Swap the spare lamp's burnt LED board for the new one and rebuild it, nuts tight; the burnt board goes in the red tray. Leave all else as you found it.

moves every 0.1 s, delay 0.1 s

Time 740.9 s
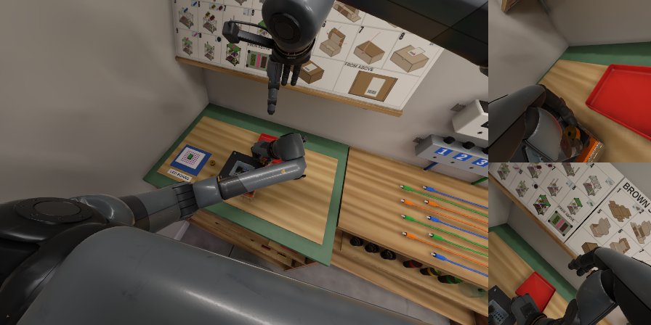C555 R516564345500600500527500596096t517487622i529606623m506607625r482607621e592527286 L516650357500600500569500427019t517472624i525438624m506436625r486458557e455609295 E516556

L498484501500502500500
L492483504500510500500t500492498i500502499m500506497
L484488507500518501500
L476495512500529500500m500506498e451496506
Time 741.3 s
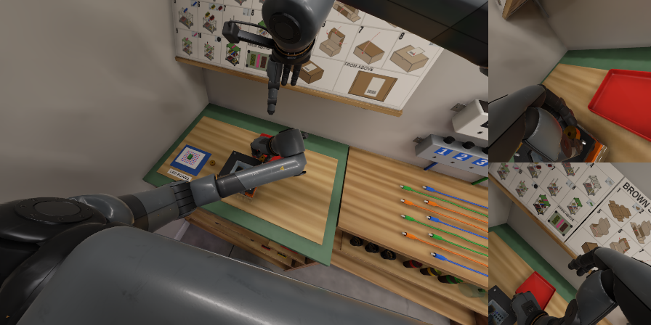C555 R516564345499600500527500596096t517487622i529606623m506607625r482607621e592527286 L513644358500600500561500420019t517473624i525438624m506436624r486458557e448609296 E516556

L469500516500538500500t501491498r500499500e435491504
L465502517500541500500t501489498i500503500m500507498e431484500
L464502518499543499500t501488497i500504499e433477497
L464502517499544499500t500489497m500508497e437471496
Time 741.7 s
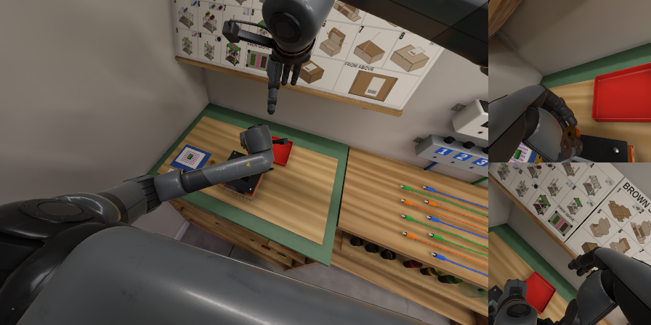C555 R516564345499600500527500596096t517487622i529606623m506607625r482607621e592527286 L500644365499600500508500400019t517472624i525437624m506436625r486457557e420602297 E516556

L465502517500544499500e444464497
L464503518500544499500e454458502
L464504518499543499500e464454507
L468511516499538499500e479460511
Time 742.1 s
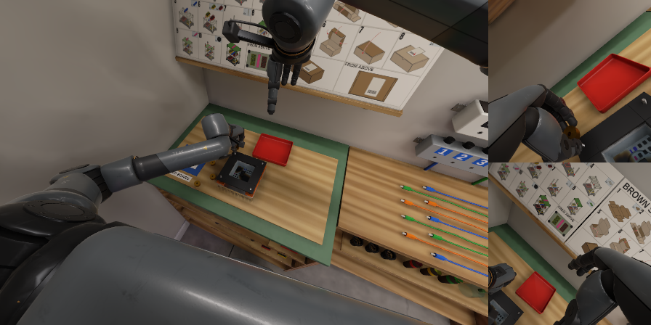C555 R516564345499600500527500596096t517487622i529606623m506607625r482607621e592527286 L484645372498600499444498417019t517472623i525438624m506436625r486457557e399585298 E516556

L472520515500532498500
L480529512501523498500
L488535507501514499500
L494534503500508500500
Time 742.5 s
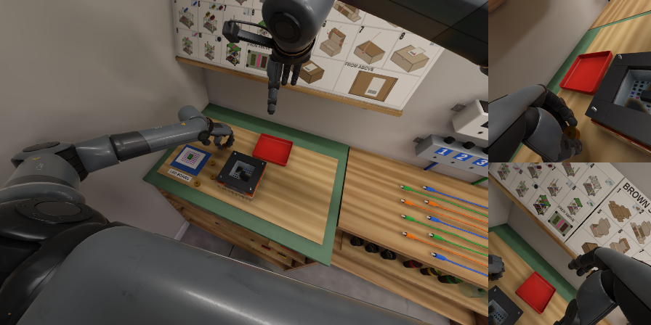C555 R516564345500600500527500596096t517487622i529606623m506607625r482607621e592526286 L474653378500600500416500445019t517472623i525438624m506436625r486457557e398578302 E516556

L497527502
L500521500500501500500
L500518499t501493499i500501500m500506498
L500511500
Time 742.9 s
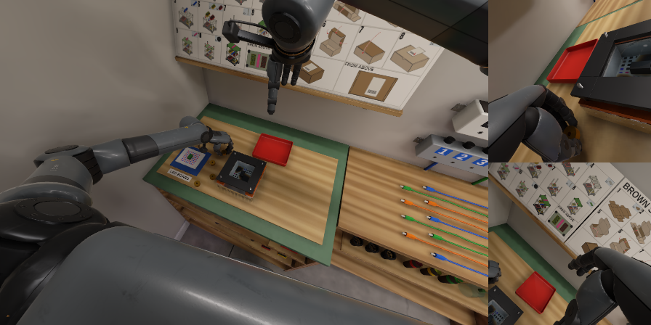C555 R516564345500600500527500596096t517487622i529606623m506607625r482607621e592526286 L473667378500600500412500452019t517472623i525438624m506436625r486457557e404584303 E516556

Lm500506497
hold
hold
hold
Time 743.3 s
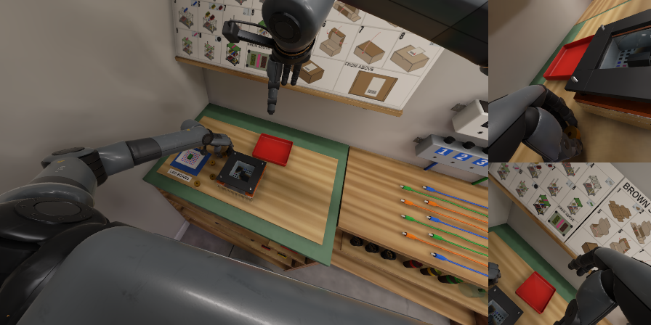C555 R516564345500600500527500596096t517487622i529606623m506607625r482607621e592527286 L473669379500600500412500452019t517473624i525437624m506436624r486457557e404584303 E516556

hold
L500502500
L500504500
L500505499
